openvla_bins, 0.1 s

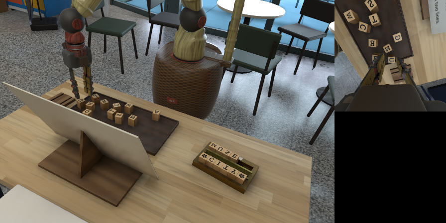R -334 -79 1056, -6 81 59, -69 39 -61, 37. Base. Camera 668, 7 -81 -59

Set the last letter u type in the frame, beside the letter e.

126 129 130 128 128 128 72 128 128 128
